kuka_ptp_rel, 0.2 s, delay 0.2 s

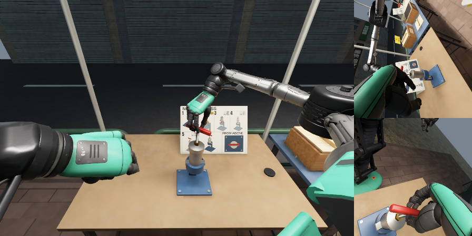R joints 90 65 -89 71 126 -91 -89, 464 -369 353, 0 -1 -100, -10 99 -1, 14, tips 14 32 124, 24 59 125, 6 64 126, -10 40 66, -21 40 60. L joints 63 32 -52 133 72 -77 -27, 325 -49 434, 48 -14 -86, 27 96 -1, 11, tips 15 -28 124, 15 -65 125, 6 -43 74, -10 -40 66, -21 -39 60. Torso joints 437. Base. Head -30 31. Camera 79 -45 700, 74 -43 -52, -50 -86 0

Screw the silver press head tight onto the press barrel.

R: PTP_REL {A1 -0.24, A2 7.03, A3 -0.04, A4 12.10, A5 -11.28, A6 13.27, A7 26.97}
R: GRIP(0.0)
R: SET_thumb({thumb_x 1.0, thumb_y 4.2, thumb_z -3.3})
R: SET_index({index_x -0.4, index_y -1.1, index_z -1.1})
R: SET_middle({middle_x -0.5, middle_y -2.1, middle_z -2.0})
R: SET_ring({ring_x 0.0, ring_y 0.0, ring_z -1.7})
R: SET_little({little_x 1.0, little_y 0.0, little_z -1.4})
L: PTP_REL {A1 -0.04, A2 0.05, A3 0.03, A4 -0.08, A5 0.07, A6 0.05, A7 -0.13}
L: GRIP(11.3)
